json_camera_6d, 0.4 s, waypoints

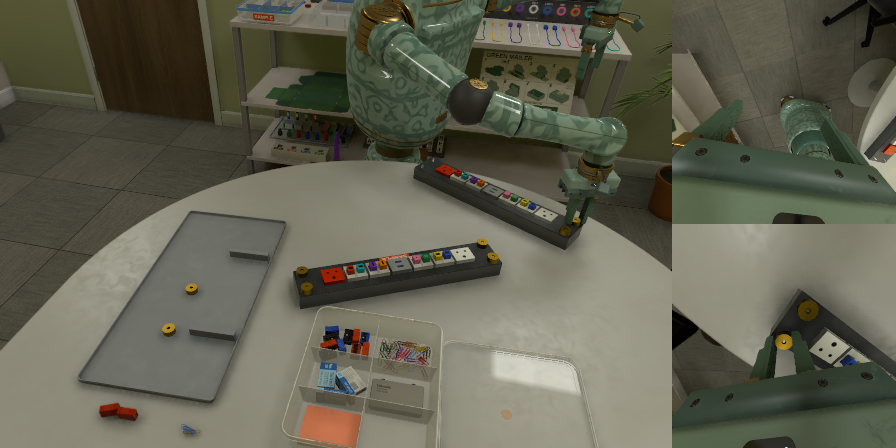R 558 -15 1203, -1 79 61, -100 2 -5, 22. L 713 -439 1463, -1 80 61, -66 45 -60, 110. Base. Camera 763, 1 -80 -61
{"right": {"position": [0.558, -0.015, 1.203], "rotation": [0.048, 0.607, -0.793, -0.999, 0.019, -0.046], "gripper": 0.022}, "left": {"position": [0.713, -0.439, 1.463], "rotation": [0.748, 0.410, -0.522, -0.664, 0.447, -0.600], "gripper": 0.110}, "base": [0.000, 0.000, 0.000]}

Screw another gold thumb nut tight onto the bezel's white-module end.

{"right": {"position": [0.558, -0.015, 1.202], "rotation": [0.040, 0.607, -0.794, -0.999, 0.014, -0.040], "gripper": 0.032}, "left": {"position": [0.713, -0.439, 1.463], "rotation": [0.748, 0.410, -0.522, -0.664, 0.447, -0.600], "gripper": 0.110}, "base": [0.000, 0.000, 0.000]}
